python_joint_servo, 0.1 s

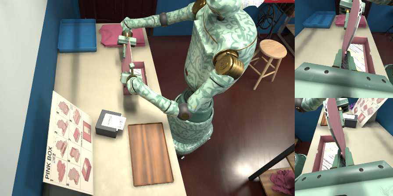R joints 45 37 -37 90 123 -79 -52, 523 -113 151, 9 87 -49, 98 2 22, 10. L joints 37 16 -23 93 103 -91 -38, 521 33 151, 13 -86 -49, -98 -2 -21, 12. Torso joints 325. Base. Camera 603 947 1123, -14 -60 -79, -99 11 10
right.servo_j([0.786, 0.643, -0.643, 1.573, 2.141, -1.372, -0.912])
right.gripper.move(0.010)
left.servo_j([0.654, 0.278, -0.396, 1.629, 1.789, -1.589, -0.670])
left.gripper.move(0.012)
torso.move(0.325)
base.move(0.000, 0.000, 0.000)

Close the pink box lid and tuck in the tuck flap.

right.servo_j([0.663, 0.667, -0.573, 1.697, 2.037, -1.265, -1.050])
right.gripper.move(0.007)
left.servo_j([0.546, 0.273, -0.358, 1.750, 1.683, -1.513, -0.818])
left.gripper.move(0.009)
